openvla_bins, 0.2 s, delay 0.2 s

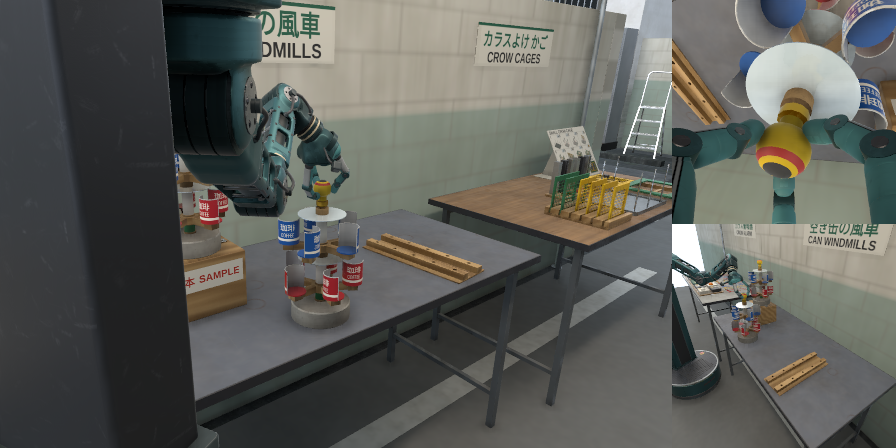R -33 -86 1193, 6 74 67, -100 1 8, 36, tips 0 -26 151, 22 13 150, -23 13 151. Base. Camera 643, 2 -95 -32

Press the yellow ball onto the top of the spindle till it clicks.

126 122 120 129 128 128 36 128 128 128 128 128 128 128 128 128 128 128 128
